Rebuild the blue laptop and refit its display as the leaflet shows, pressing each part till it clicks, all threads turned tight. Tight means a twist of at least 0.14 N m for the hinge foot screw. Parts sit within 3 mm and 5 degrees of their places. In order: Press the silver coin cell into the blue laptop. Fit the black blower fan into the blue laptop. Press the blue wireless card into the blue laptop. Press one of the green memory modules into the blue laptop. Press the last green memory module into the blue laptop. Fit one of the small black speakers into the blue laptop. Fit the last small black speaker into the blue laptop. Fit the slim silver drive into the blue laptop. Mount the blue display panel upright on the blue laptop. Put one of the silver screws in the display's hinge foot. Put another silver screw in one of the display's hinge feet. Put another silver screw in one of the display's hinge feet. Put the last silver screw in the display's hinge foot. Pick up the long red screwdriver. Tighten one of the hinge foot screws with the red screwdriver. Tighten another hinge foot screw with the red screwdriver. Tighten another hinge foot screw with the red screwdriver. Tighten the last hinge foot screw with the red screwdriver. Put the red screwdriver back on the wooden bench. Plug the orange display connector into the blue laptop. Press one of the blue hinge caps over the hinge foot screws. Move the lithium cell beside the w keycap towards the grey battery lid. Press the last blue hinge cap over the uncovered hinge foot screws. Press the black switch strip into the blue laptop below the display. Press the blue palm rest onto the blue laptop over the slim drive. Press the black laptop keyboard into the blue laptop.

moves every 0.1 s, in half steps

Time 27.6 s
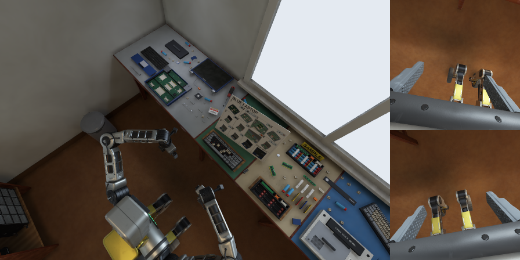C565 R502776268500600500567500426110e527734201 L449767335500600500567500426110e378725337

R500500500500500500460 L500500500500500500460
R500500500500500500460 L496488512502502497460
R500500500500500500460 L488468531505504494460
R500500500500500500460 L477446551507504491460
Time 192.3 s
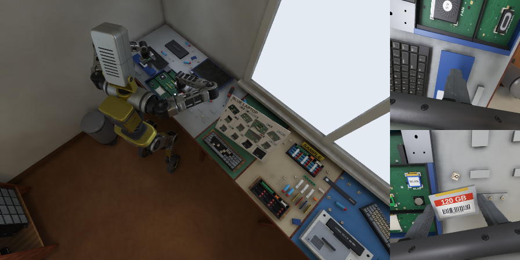C565 R461800458500600500579500439077e512720409 L392801529500600500425500434000e328724504

R392498549500512500500
R393498550500512500500
R390498551502512501500e426512589
R390498551502512501500e418510583
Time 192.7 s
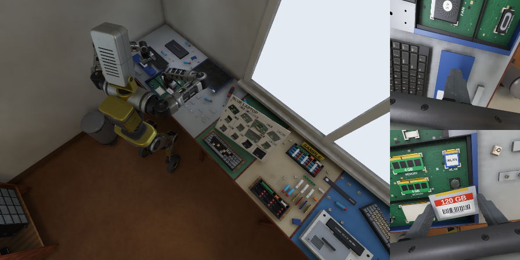C565 R437800469500600500573500432077e498723430 L392801529500600500425500434000e328724504

R392498549500512500500e416510573
R394500549500512500500e409514566
R403506545502512501500e411516554
R434526532502508501500
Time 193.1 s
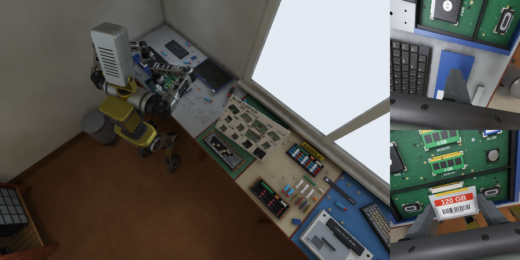C565 R418800478501600500567499426077e479726444 L392801529500600500425500434000e328724504

R468544515
R492534507
R499512502
hold
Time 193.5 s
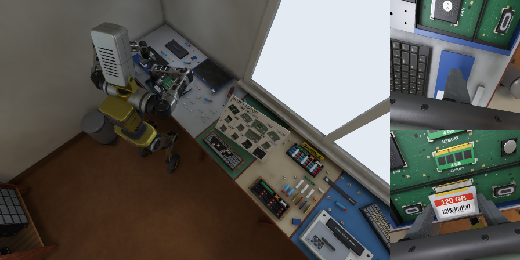C565 R413806480500600500566500425077e474731446 L392801529500600500425500434000e328724504

hold
R503518500
R504532498
R504530498
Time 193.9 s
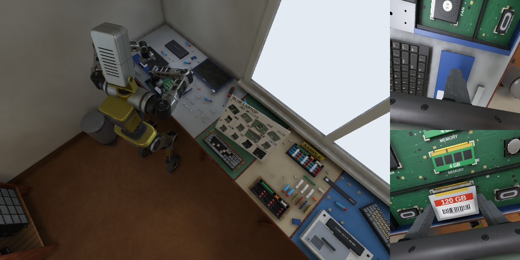C565 R414811480500600500567500425077e474733446 L392801529500600500425500434000e328724504

R502520501
R500518500
R500516500
R500514500
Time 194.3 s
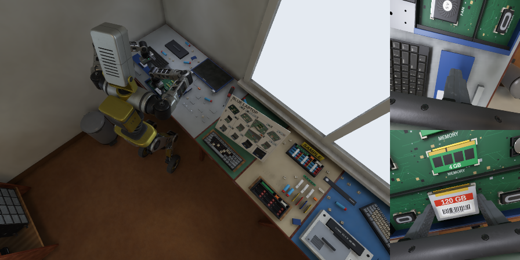C565 R414814480500600500567500425077e473735446 L392800529500600500425500434000e328724504

R501518498
R501524498
R501530498
R501536498499500502500
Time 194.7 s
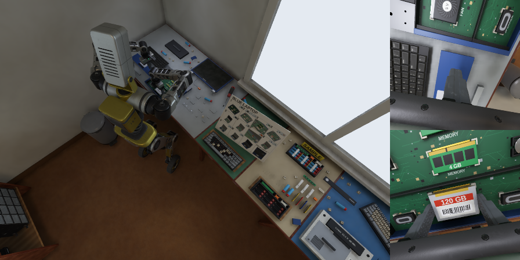C565 R414814480500600501566500425077e473735446 L392800529500600500425500434000e328724504

R501538498
R501536498
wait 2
R503524500
R503514500e500500500
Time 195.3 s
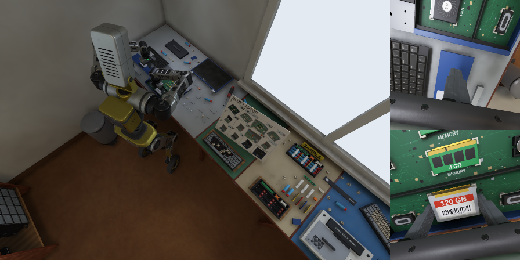C565 R414815480500600500566500425077e473736445 L392801529500600500425500434000e328725504

R503506500
R503498500
R502496501
hold
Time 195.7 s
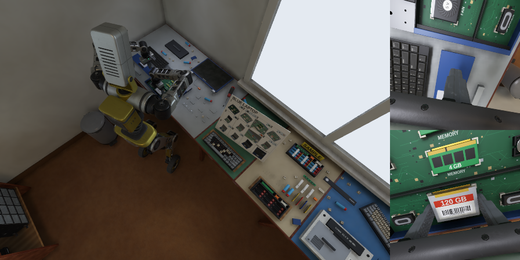C565 R414815480500600500566500425077e473735446 L392801529500600500425500434000e328724504

hold
hold
R502498501 L522490517502494497540
R502498501500500500510 L548476536504488495540
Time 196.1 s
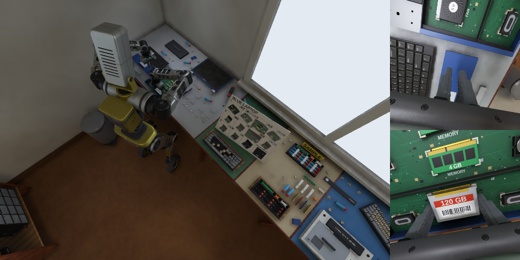C565 R414815480500600500566500425077e473735446 L394800531501600500426501432013e329724504

R502500501500500500507 L571464552508484493535
L579460561509480492500
R500500500 L584456565510478490500
L584456567512480492500e586486502
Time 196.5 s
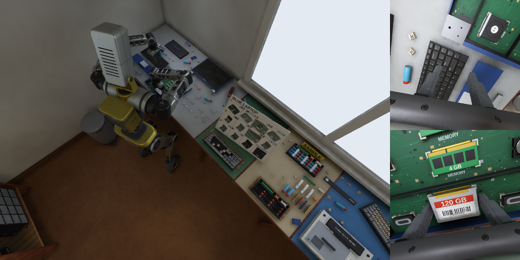C565 R414815480500600500566500425084e473735446 L410791543506600506437509423048e344723506

L583456566511480493500e592484494
L575460560511482493500e594490491
L562468547509484495500
R500498500 L544478535507488495500
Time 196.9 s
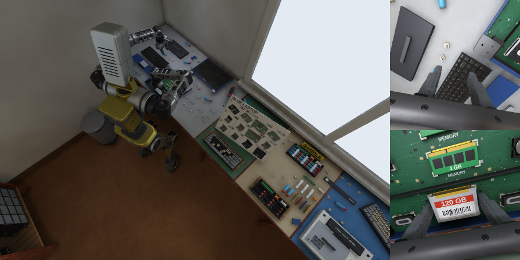C565 R414815480500600500566500425084e473735446 L425783556509599514448517416048e363721504

R500486500 L523488519
R500466500500500500464 L507496508
R506446502
R517436504500496500500 L499502502502500501500
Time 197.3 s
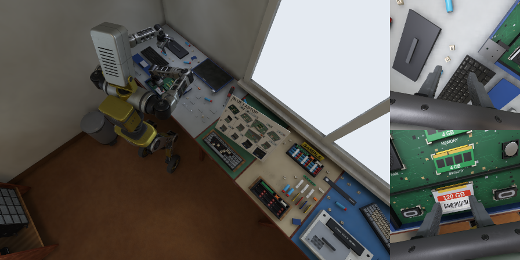C565 R415806480500600500567500425048e474732446 L428781558510598516450519415048e368721503

R537448512498480499500
R559464519497462498500 L500500500
R583474528497450495500e537472483 L500500500
R597478532497442495500e540474478
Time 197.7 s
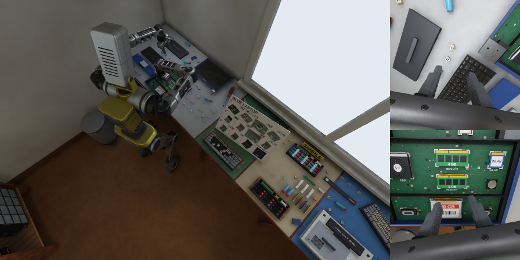C565 R426799484502600499582498443048e481725443 L428781558509598516450519415048e368721503

R606478534497438495500e539478477
R608478535498436493500e537478476
R607478536498436493500
R607478536499436492500
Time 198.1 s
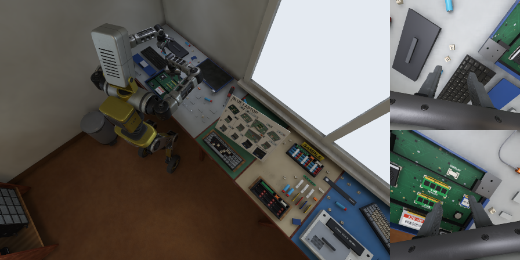C565 R452794493507600499599493492048e489721438 L428782558509598516450519415048e368722503

R607476536501436493500
R607478536501438493500
R605478538501438493500e518486484
R604478537503436493500
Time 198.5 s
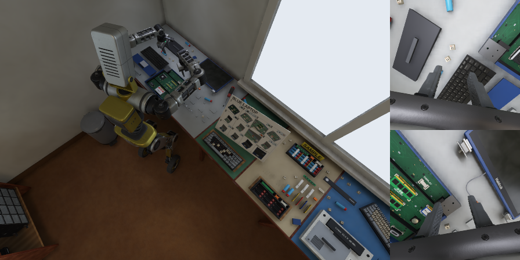C565 R475788501511599504592488537048e495719433 L428781558509598516450519415048e368721503

R604478537505436494500
R601480537504438495500
R591480534504444495500
R579482530504452495500
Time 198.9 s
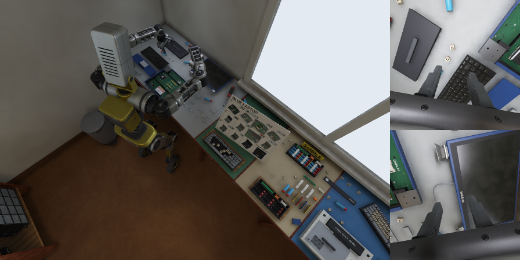C565 R495784508511599512568484571048e497719431 L428782558509598516450519415048e368721503

R564486523504460495500
R549488519502468497500
R534492515502478497500
R522494510502486497500
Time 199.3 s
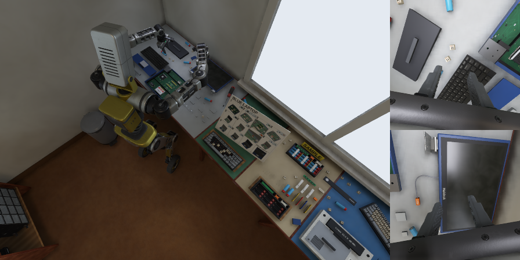C565 R505782512510598516553482583048e497720431 L428781558509598516450519415048e368721503

R512498504501492498500
hold
hold
hold
B501500496
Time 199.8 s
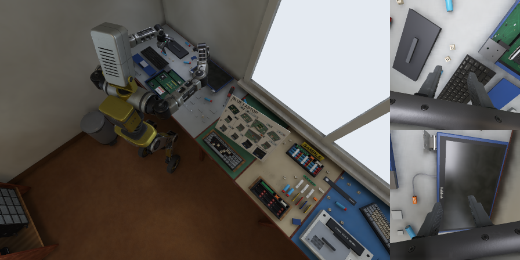C565 R506782512510598516550481585048e497720432 L428781558509598516450519415048e368721503

B506500483
R500500500 B513500465
R503502500 L506502499 B519499449
R504502498 B523499439
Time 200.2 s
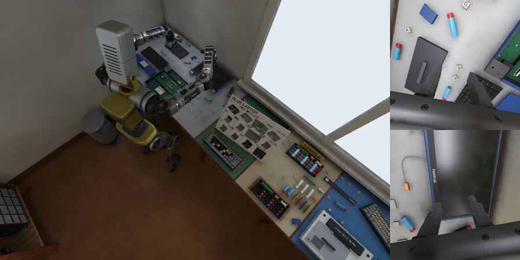C565 R522782503512598515559481578048e502720426 L450782558511598515441519422048e381721508

B524498435
R501500498 B523499438
R500500500 B519499447
B514499461
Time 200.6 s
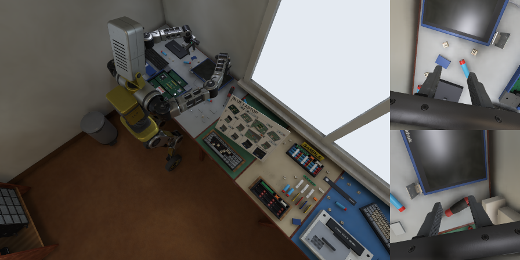C565 R544782486514598513572481567048e512720412 L483782552513598513428518433048e407721516

B507500480
R498498503 L497498500
L495498503
hold
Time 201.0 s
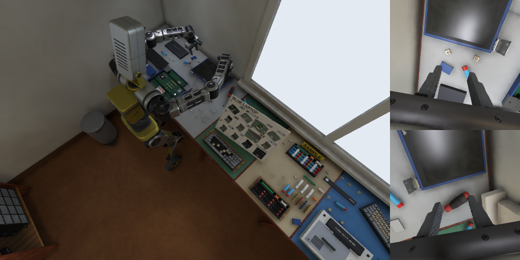C565 R546781484514598513573481565048e513720410 L486781552514598513427519434048e412721517

R501502498
hold
hold
R500502500 L500502500
R500512500e500512500 L500512500e500512500
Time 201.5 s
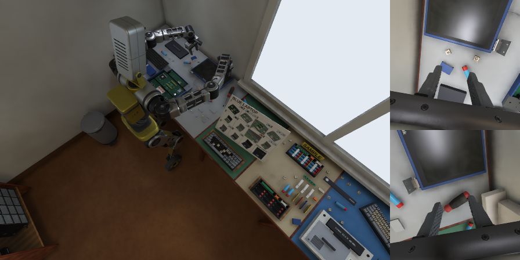C565 R546782484514598513573481565048e513720410 L486781552514598513427519434048e412721517

R500528500e500528500 L500528500e500528500
R500542500e500540500 L500542500e500542500
R500548500e500546500 L500548500e500546500
R500542500e500542500 L500544500e500542500
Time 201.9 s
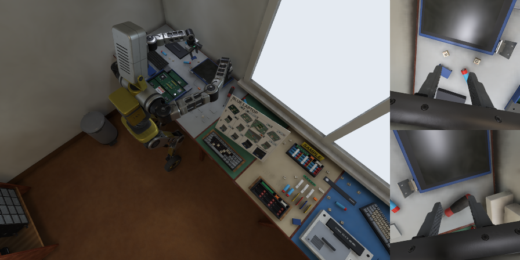C565 R546790484514598513573481565048e513728410 L486790551514598513427519434048e412729517

R500530500e500534500 L500532500e502532501
R500514500 Le497518500
R500502500
hold
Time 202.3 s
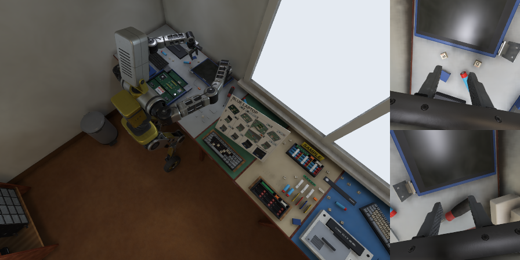C565 R546794484514598513573481565048e513732410 L486793552514598513427519434048e412733517

hold
hold
R506526499 L504514498
R510544500500498500500 L507528495
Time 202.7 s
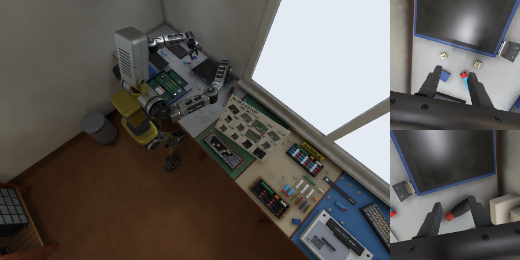C565 R546795484514598513573481565048e512733410 L486794551514598513427519434048e412734517

R508536499 L509532495
R504512501 L508526496
L504514498501500498500
R500500500
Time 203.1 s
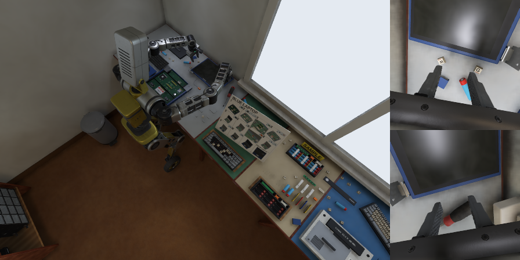C565 R548800484514598513573481566048e512736411 L488800551514598513427519434048e414737515

hold
hold
R501526496500502500500 L504528495
R499552492 L507552491
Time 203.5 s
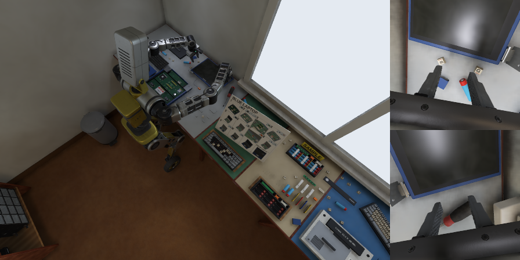C565 R547802484514598513573481566048e512737411 L488802550514598513427520434048e414738515

R499558492500502500500 L507558491
R500544497 L504544495
R500536500 L501538498
R498532503 L504532498
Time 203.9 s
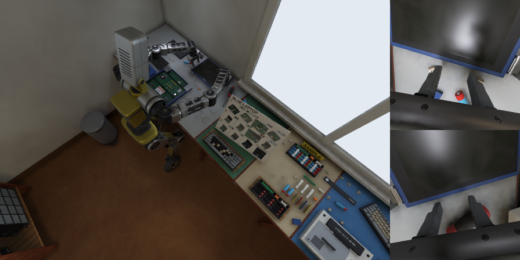C565 R547812483514598513574481565048e511742412 L489812549514598513427519434048e417744512

R493522505 L505520494
R488508511 L509508489500502500500
R486500514502498501500 L512502484498504499500
R486500517503496502500 L517500482497504498500
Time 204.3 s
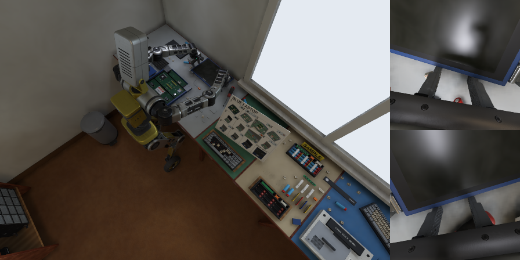C565 R546815484515598513573481565048e510744413 L490815548514598513427519435048e418746510

R480500525505494504500 L522500476495504496500
R473500530506494505500 L528500468494506495500
R471500530 L526500467494508495500
hold
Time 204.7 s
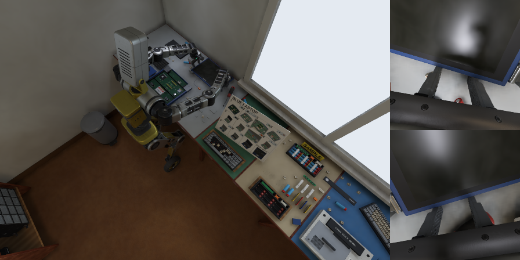C565 R547815485515598513573481565048e509744414 L490815548514598513427519435048e419746509

hold
R471490530 L526490464
R471480530 L526480464
R469470529 L527472466
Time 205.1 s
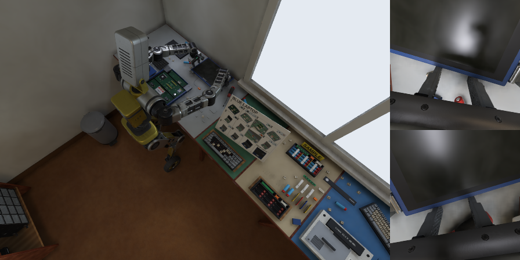C565 R547813485514598512573481566048e510744414 L490813548514598513427519435048e419745510

R469468529e500478503 L526470464
R471468530 L526470467
R471470530 L526472467
R469480529 L526480464
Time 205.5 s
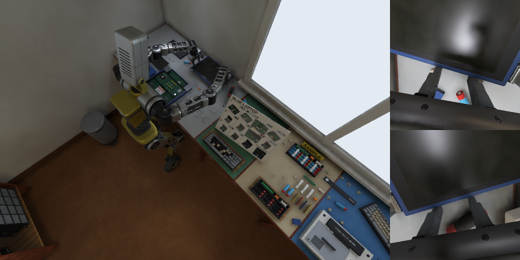C565 R546809484514598512573481565048e511740413 L490809548513598513426519435048e418743511

R471486530
hold
hold
hold
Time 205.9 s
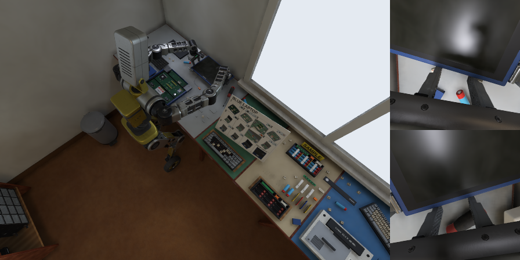C565 R546808484514598512573481566048e511740413 L490808548513598513426519435048e418742512

R471464530 L527464466
R471434530 L527436466e497462507
R471416530 L527416466
R469414529 L526416464
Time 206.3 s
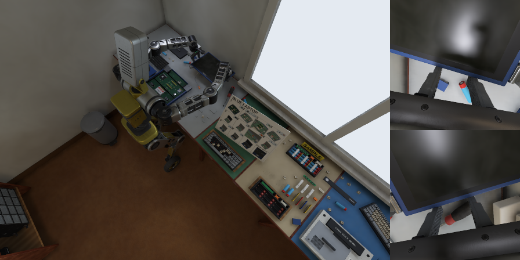C565 R547797485515598512573481565048e512735411 L490796548513598513426519435048e417736513

R465412528 L520416465
R455414528e501456493 L512416463
R439422528512492502500e505454484 L496422463496508489500
R426432528515492497500 L483432463501508486500
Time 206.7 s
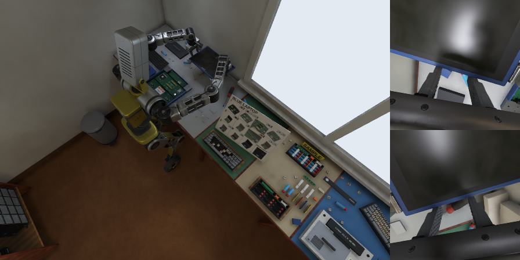C565 R542781484516598514573479565048e513726408 L486781548515598515427521435048e411728518

R412446527518492494500 L469446462504508483500
R403456525521492493500 L460456460506508479500
R396466524522492492500 L453466460506508479500e401480534
R394470523520492491500 L453472460506508479500e406484525
